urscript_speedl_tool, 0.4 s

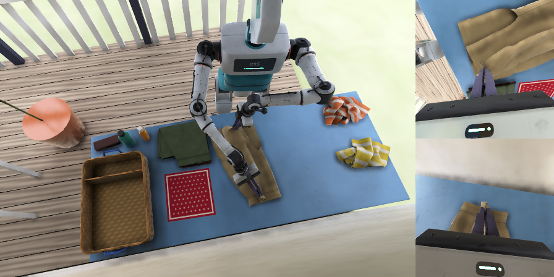R 237 1234 180, 53 63 -57, -84 29 -45, 5. L 122 1179 540, -26 97 -5, 17 -1 -99, 5. Base. Camera 1296, -3 93 37, 100 3 0

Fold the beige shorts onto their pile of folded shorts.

speedl(in_tool([0.029, -0.044, -0.012, -0.06, -0.02, -0.01]), a=5) # right
rq_move(255) # right
speedl(in_tool([0.060, 0.000, -0.119, 0.02, 0.05, -0.01]), a=5) # left
rq_move(255) # left
set_base([0.000, 0.000, 0.000])
